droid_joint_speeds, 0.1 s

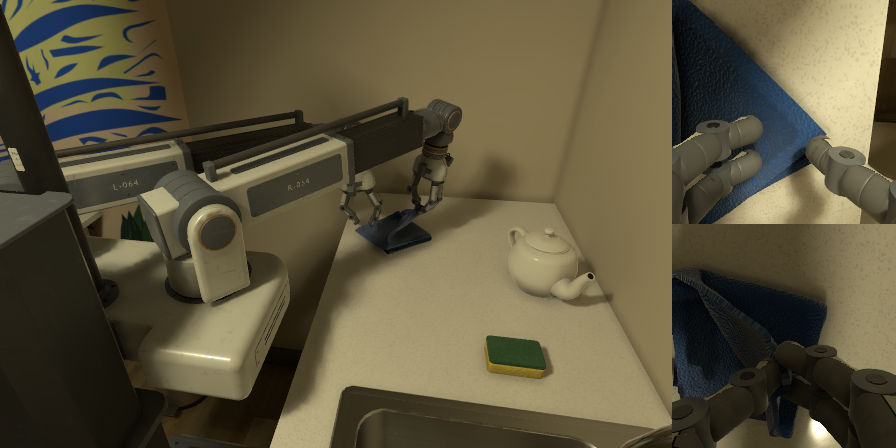R joints 42 94 181 6 -98 85, 506 -538 100, 2 13 -99, -58 -80 -12, 0, tips 0 -8 146, 12 3 147, -12 5 148. L joints -49 89 266 7 -82 -46, 503 -388 53, -1 -17 -98, 7 98 -17, 26, tips 0 22 145, 12 -21 147, -12 -21 147. Torso joints 701. Camera -500 -517 622, 85 17 -50, 19 -98 -2

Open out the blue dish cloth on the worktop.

[0.00, 0.00, 0.001, 0.00, 0.00, 0.00, 1.00, 0.000, 0.000, 0.000, 0.000, 0.000, 0.000, 0.000, 0.000, 0.000, -0.01, 0.00, 0.003, 0.00, 0.00, 0.01, 0.79, 0.000, 0.000, 0.000, 0.000, 0.000, 0.000, 0.000, 0.000, 0.000, -0.001]
